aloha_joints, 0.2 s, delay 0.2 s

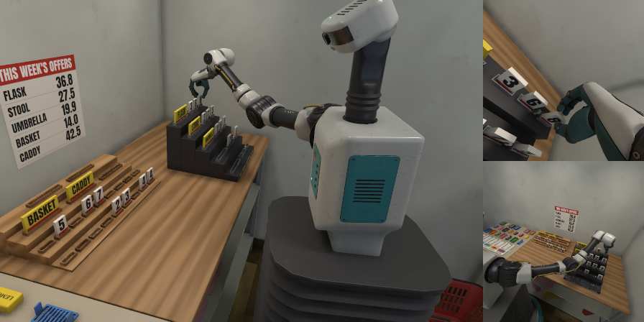R joints 66 56 55 32 -78 -31, 495 -751 249, 1 -34 -94, 98 -17 8, 19, tips 15 29 124, 24 63 125, 6 63 125, -10 41 58, -22 39 53. Torso joints 267. Base. Camera 253 622 619, 2 -90 -44, -99 -6 9
[1.158, 0.986, 0.953, 0.557, -1.365, -0.538, 0.19, 0.015, 0.029, 0.124, 0.024, 0.063, 0.125, 0.006, 0.063, 0.125, -0.010, 0.041, 0.058, -0.022, 0.039, 0.053, 0.267, 0.000, 0.000, 0.000]

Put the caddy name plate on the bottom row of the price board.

[1.240, 0.880, 1.028, 0.435, -1.492, -0.465, 0.20, 0.015, 0.030, 0.124, 0.024, 0.064, 0.125, 0.006, 0.064, 0.125, -0.010, 0.041, 0.062, -0.022, 0.039, 0.057, 0.267, 0.000, 0.000, 0.000]
